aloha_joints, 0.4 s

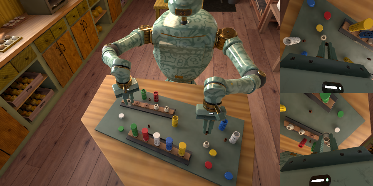R joints 113 26 -78 69 144 -138 -122, 616 -186 167, 0 0 -100, 61 -79 0, 20. L joints 95 29 -62 83 104 -125 -85, 659 188 111, 35 4 -94, 11 -99 0, 10. Torso joints 210. Base. Camera 1092 89 808, -62 -27 -74, -29 95 -11
[1.653, 0.498, -1.079, 1.455, 1.822, -2.176, -1.475, 0.09, 1.967, 0.457, -1.353, 1.197, 2.511, -2.409, -2.124, 0.18, 0.210, 0.000, 0.000, 0.000]

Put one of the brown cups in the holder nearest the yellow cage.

[1.755, 0.399, -1.220, 1.613, 1.982, -2.247, -1.126, 0.07, 2.007, 0.640, -1.370, 1.531, 2.645, -2.425, -2.081, 0.14, 0.210, 0.000, 0.000, 0.000]
